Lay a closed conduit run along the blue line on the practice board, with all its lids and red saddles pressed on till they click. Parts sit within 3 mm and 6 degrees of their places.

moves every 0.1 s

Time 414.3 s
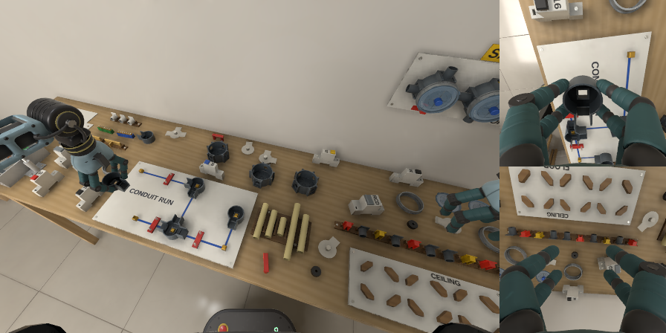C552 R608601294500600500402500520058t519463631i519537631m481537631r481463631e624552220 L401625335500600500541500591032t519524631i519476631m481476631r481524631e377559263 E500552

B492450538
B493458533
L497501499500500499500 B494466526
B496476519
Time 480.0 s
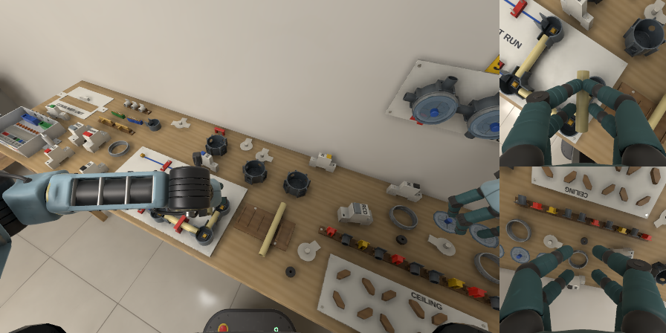C552 R607601294500600500401500516023t519481631i519520631m481520631r481480631e624552219 L467625322491589545598499521000t519506630i519493630m481484630r481515631e396572285 E500552

L419500509500458501500
L420500510500458501500e471488473
L422501510500457501500e477488477
L427503509500453500500
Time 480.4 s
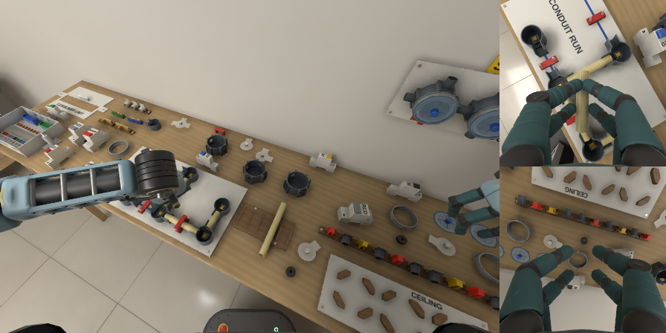C552 R607601294500600500401500516023t519481631i519520631m481520631r481480631e624552220 L444625325474589537581500558000t519506630i519493630m481484630r481515631e386569275 E500552

L434507508500457500500
L442513507500467500500
L452522505500480501500
L465530503500490501500
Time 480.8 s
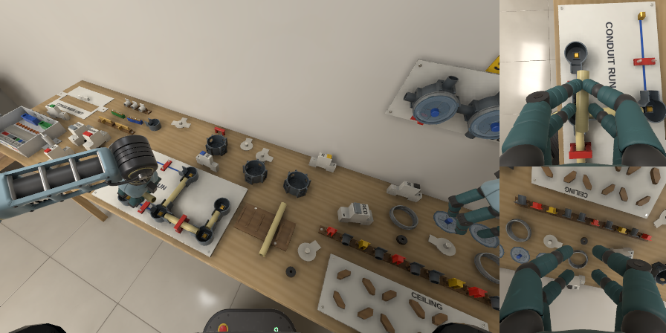C552 R607600294500600500401500516023t519481631i519520631m481520631r481480631e624552219 L420629328460590520545500589000t519506630i519493630m481484630r481515631e382567270 E500552

L479530501
hold
hold
L499502499
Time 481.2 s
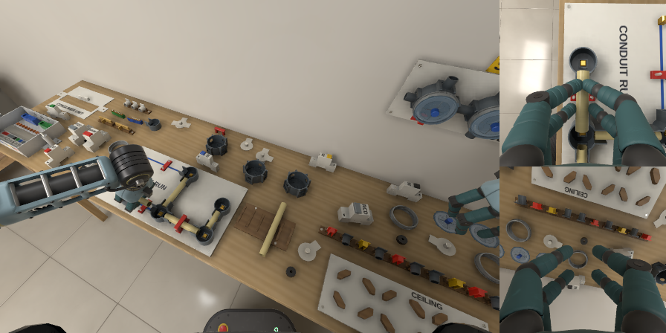C552 R607600294500600500401500516023t519481631i519520631m481520631r481480631e624552220 L415636328459589519542500591000t519506630i519493630m481484630r481515631e382569268 E500552

hold
hold
hold
L501506499502499503500
L502512499503499506500
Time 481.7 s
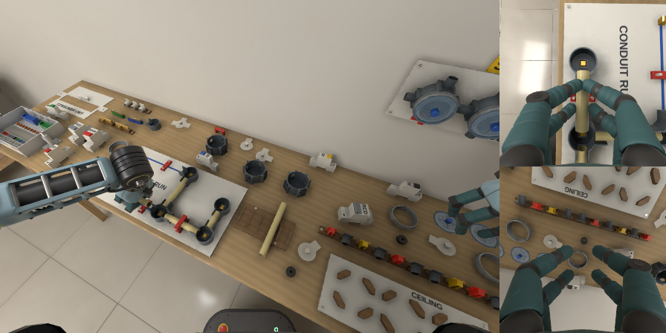C552 R607600294500600500401500516023t519481631i519520631m481520631r481480631e624552220 L415637328458589519542500591000t519506630i519493630m481484630r481515631e382569269 E500552

L502517499503499506500
L501519499
L500518499
L500515499
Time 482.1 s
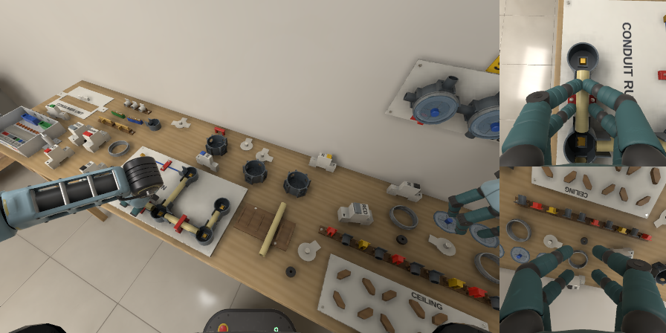C552 R607600294500600500401500516023t519481631i519520631m481520631r481480631e624552220 L415643329454586521541500591000t519506630i519493630m481484630r481515631e384572270 E500552

L500510498
hold
hold
hold
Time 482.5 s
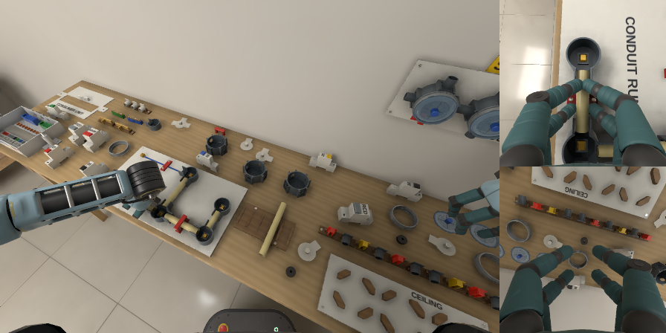C552 R607600294500600500401500516023t519481631i519520631m481520631r481480631e624552220 L415645328454586521541500591000t519506630i519493630m481484630r481515631e385573271 E500552

R510508502501504500500 L499499499t500499500i500502499m500502500r500497499
R522517505501509500500 Lt500505500i500496500m500499500r500500499
R536527509500515500500 Lt500511500i500490500m500497500r500503500
R546534511500520499500 L500498500t500512501i500488501m500497501r500504501
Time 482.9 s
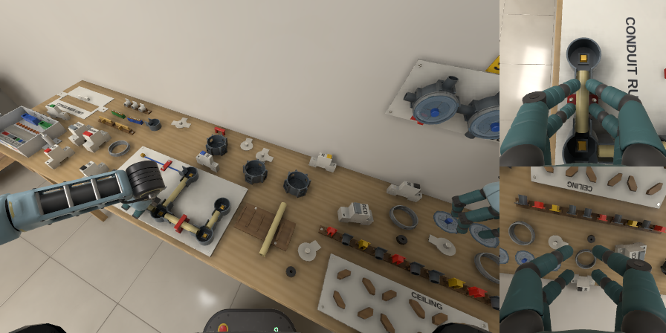C552 R615607296499600500404499527023t519481631i519520631m481520631r481480631e624552220 L415645328454586521541500591010t519513631i519487631m481482630r481517630e385573271 E500552

R552539513500524499500 L500490500r500504501
R553541513501526499500 L500479499t500504500
R549542512501524499500 L498467497i500498500r500501500
R543542510501520498500 L495458493
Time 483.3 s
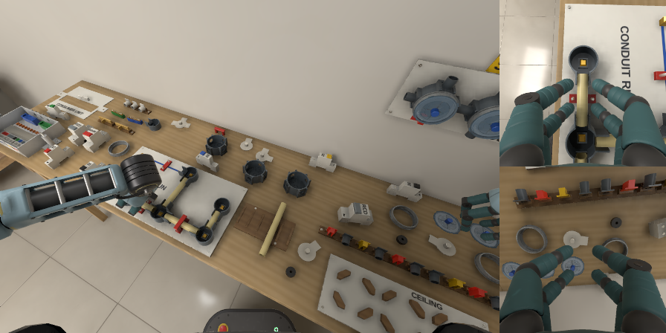C552 R632621301499600500415499553023t519481631i519520631m481520631r481480631e625551225 L415638328454586521542500591022t519519631i519481631m481481631r481519631e383571270 E500552

R532539507501513498500 L489452486500502499500
R522535504 L483450479498506497500
R512523501 L477454472494520492500
L472459466489534487500
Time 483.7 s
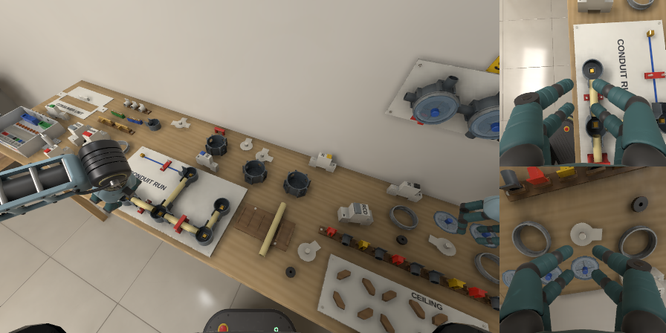C552 R639631302500600500420500560023t519481631i519520631m481520631r481480631e626552231 L411624322459588523549500587022t519519631i519481631m481481631r481519631e376563260 E500552

L465462458485545484500
L459462451482550483500
L456461446480551485500e501463414
L456461446479550488500
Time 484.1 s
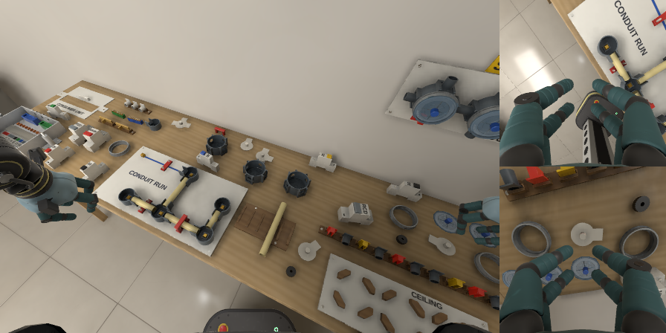C552 R640632303500600500420500560023t519481631i519520631m481520631r481480631e626552232 L397610306490598517590502543022t519519631i519481631m481481631r481519631e371547231 E500552

L462465452480545491500
L469472461483537494500
L480482475489524496500
L489491487
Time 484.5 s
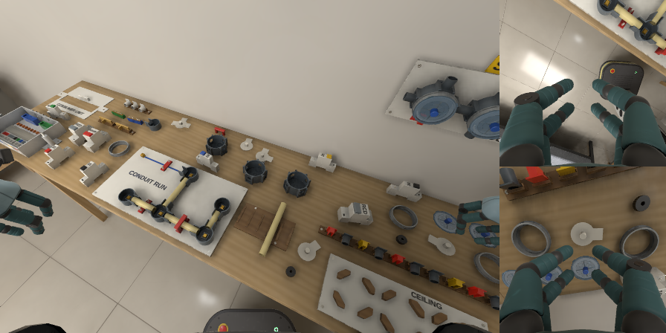C552 R640632303500600500420500560023t519481631i519520631m481520631r481480631e626552232 L388601293500600502600499505023t519519631i519481631m481481631r481519631e374543217 E500552

hold
hold
hold
hold
hold
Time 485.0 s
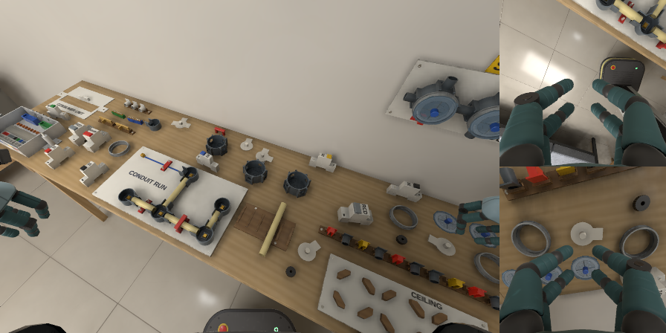C552 R640632303501600500420500560023t519481631i519520631m481520631r481480631e626552232 L388601293501600500600499503023t519519631i519481631m481481631r481519631e374543217 E500552

R500515500
R500530501500499501500
R501540501
R501540501
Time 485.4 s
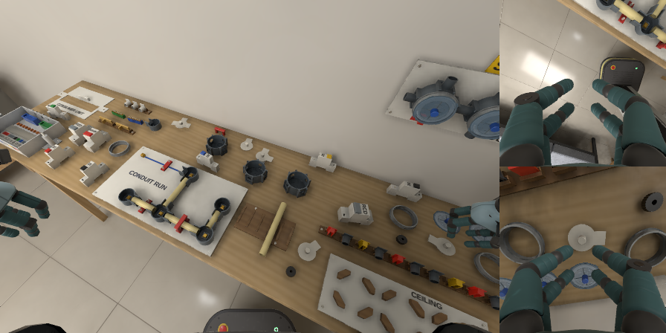C552 R640642304499600500419500559023t519481631i519520631m481520631r481480631e626553235 L388601293501600500600499503023t519519631i519481631m481481631r481519631e374543217 E500552

R501535500
R500527499
R499516499
hold
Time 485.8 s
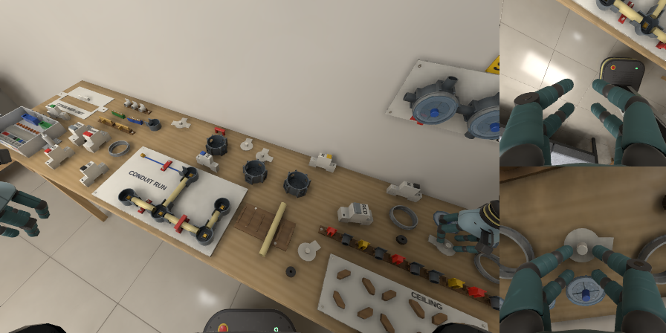C552 R640650304499600500419500559023t519481631i519520631m481520631r481480631e626554240 L388601292501600500600499503023t519519631i519481631m481481631r481519631e374543217 E500552

hold
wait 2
Rt500504500i500495500m500495500r500505500
R500500499
Rt500504500i500495500m500495500r500506500
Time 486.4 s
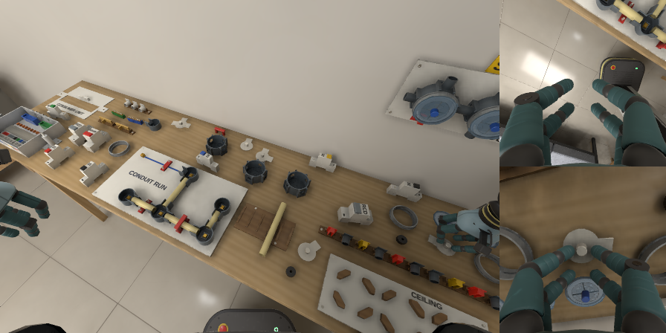C552 R640651304500600500419500559017t519483631i519517631m481517631r481483631e626554240 L388601293501600500600499503023t519519631i519481631m481481631r481519631e374543217 E500552

Rt500504500i500495500m500495500r500506500
Rt500504500i500495500m500495500r500506500
Rt500504500i500495500m500495500r500506500
Rt500499500i500500499m500495500r500506500
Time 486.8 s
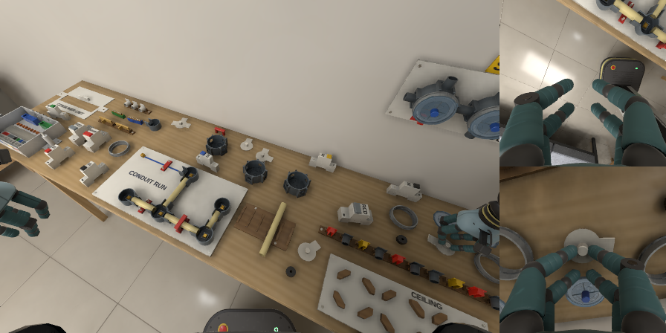C552 R640651304500600500419500559011t519486631i519514632m481511631r481490631e626554241 L388601293501600500600499503023t519519631i519481631m481481631r481519631e374543217 E500552

Ri500500499m500495500r500506500
Rm500495500
Rt500502499i500497499m500499499r500502499
Rt500509496i500486494m500488494r500512493
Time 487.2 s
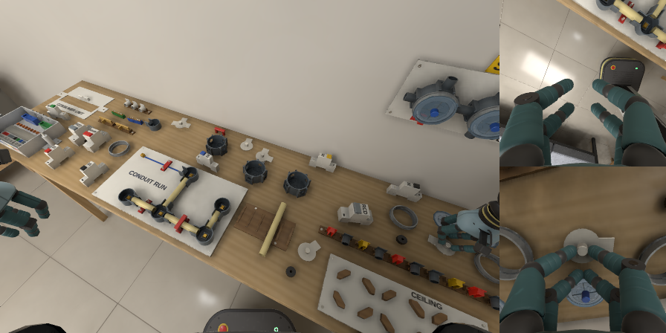C552 R640651304500600500419500559011t519486631i519513631m481508631r481494631e626554241 L388601293501600500600499503023t519519631i519481631m481481631r481519631e374543217 E500552

Rt500517493i500475488m500478487r500523486
Rt500520490i500469482m500471481r500529480
hold
R500494499m500473482 L509501499500504501500
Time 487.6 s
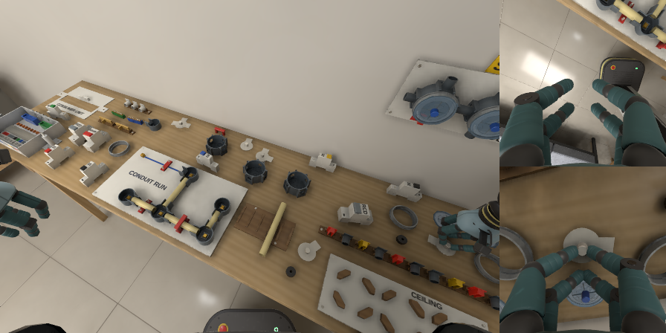C552 R640651304500600500419500559007t519488630i519511630m481506630r481496630e626554241 L388601293501600500600499503023t519519631i519481631m481481631r481519631e374543217 E500552

R500486499t500513495i500478489m500480489r500520488 L526504499500511501500
R500476499t500507498i500486494m500488494r500512494 L546507500500519500500
R500469499 L564510501500526500500
R497461498t500510496i500485493m500486493r500514492e499497480 L575512503500531500500
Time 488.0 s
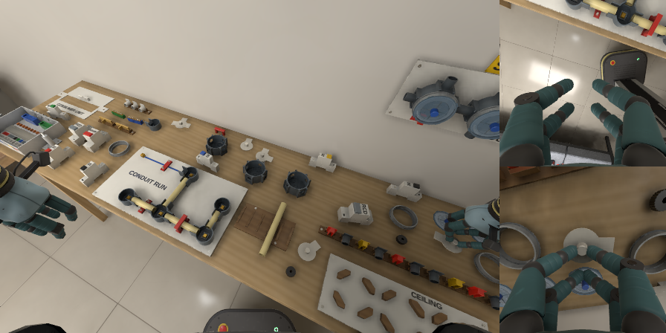C552 R640643304500600500419500559008t519487630i519512630m481506630r481495630e626553237 L403603293500600500598500481023t519519631i519481631m481481631r481519631e372544222 E500552

R492452497t500512495i500482491m500483491r500517490e498498477 L580513506500534500500
R485446495500496500500t500514494i500479490m500480489r500520488e498499474 L582513508500534499500
R477445493500489500500t500516493i500476487m500478486r500523486e497500475 L582513509500534499500
R468447490499478500500t500517492i500473485m500475484r500525484e498498477 L583514505500534499500
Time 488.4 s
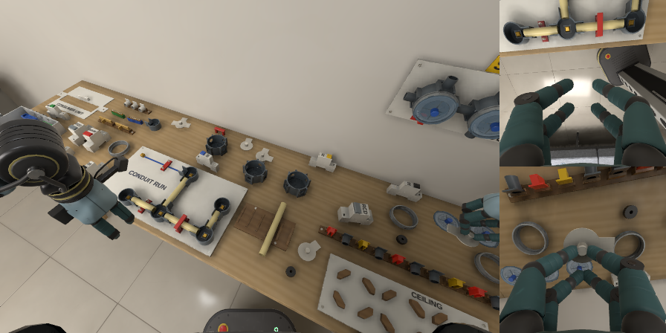C552 R635625302500600501415500553007t519488630i519511630m481506630r481496630e626552229 L430608296499600500583501445023t519519631i519481631m481481631r481519631e371552244 E500552

R458449488499466500500t500519491i500471483m500473482r500528481e497499478 L583513500500534499500e528531585
R450450485499458500500i500471482 L583513495500534499500
R444452483499455501500 L583513493500534499500
R446457483499458501500r500527481 L583513494500534499500
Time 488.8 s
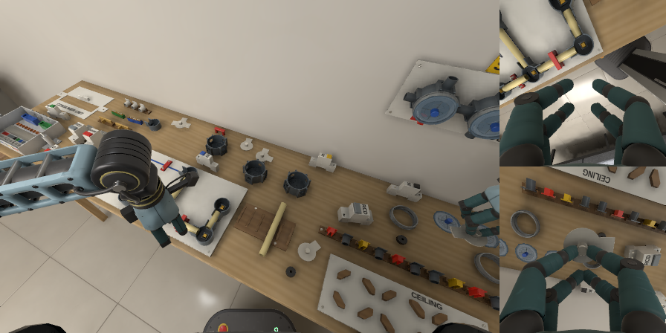C552 R618609297501600501401501510007t519488630i519511630m481506630r481496630e624552221 L458613296499600499556500417023t519519631i519481631m481481631r481519631e383563273 E500552

R453465485499464501500 L584513496501535499500
R465475489499474501500 L584513499501535499500
R480486493 L584513500501535499500
L584513500500534499500
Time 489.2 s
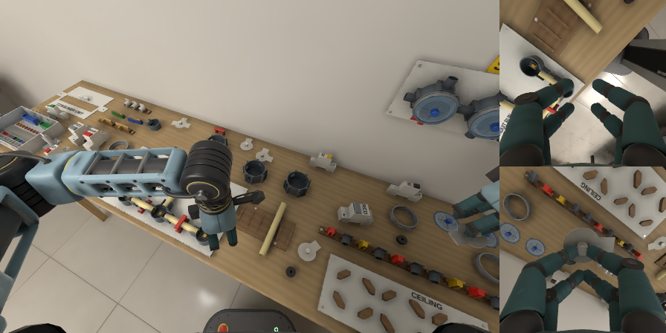C552 R608601294501600500402501482007t519488630i519511630m481506630r481496630e624552219 L486617296499600500519500402023t519519631i519481631m481481631r481519631e407570293 E500552

R496498498500498501500 L583513500500534499500
Rt500513494i500478489m500480488r500520488 L582513500501536499500
Rt500507497i500486494m500488494r500512494 L580513501501539498500
L574514501501538498500
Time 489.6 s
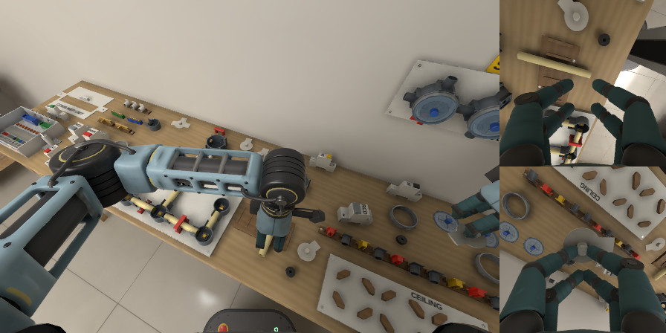C552 R607601294500600500402500481008t519487630i519512631m481506630r481495630e624552219 L513622296498600500477499403023t519519631i519481631m481481631r481519631e434571301 E500552

Rt500508497 L566516501501533498500
Ri500486494 L554520500501524499500
L542525500
L528524500
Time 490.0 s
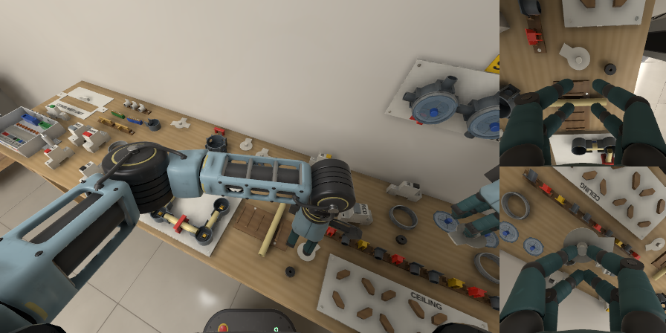C552 R607601294500600500402500481008t519487630i519512631m481506630r481495630e623552219 L531629297499600500453499412023t519519631i519481631m481481631r481519631e454571299 E500552

L514517500
L505508500
hold
hold
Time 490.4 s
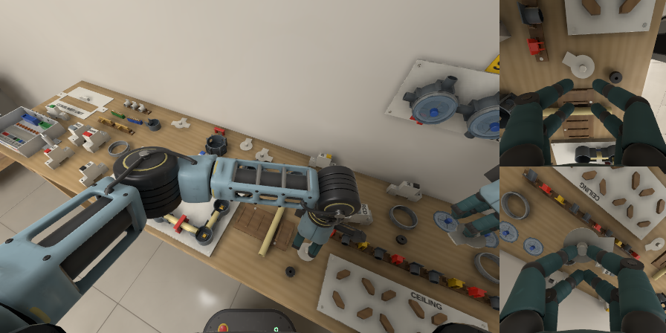C552 R607601294500600500402500481008t519487630i519512631m481506630r481495630e624552219 L534632297499600501452500412023t519519631i519481631m481481631r481519631e457572298 E500552

hold
L499515500500500499500
L498530501
L497541501499501499500
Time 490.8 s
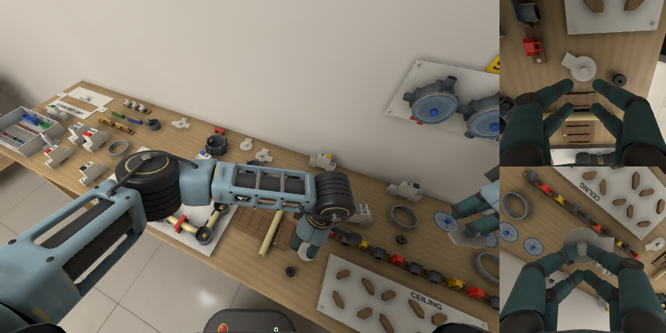C552 R607601294500600500402500481008t519487630i519512631m481506630r481495630e623552219 L534638297500600500453500412023t519519631i519481631m481481631r481519631e457574298 E500552

L498541500
L498535500
L499528499
L499517499501500499500
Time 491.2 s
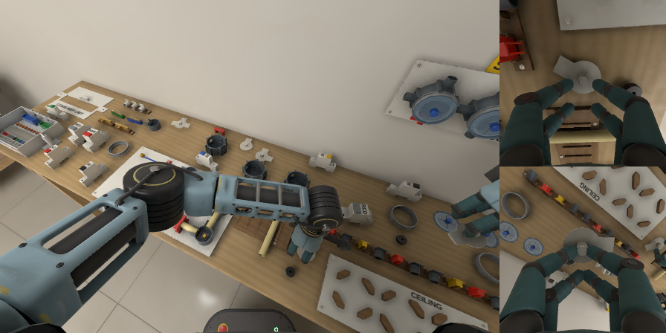C552 R607601294500600500402500481008t519487630i519512631m481506630r481495630e624552219 L533650297500600499452500412023t519519631i519481631m481481631r481519631e458579295 E500552

L499508499
hold
hold
hold
Lt500495500i500505500m500506500r500495500
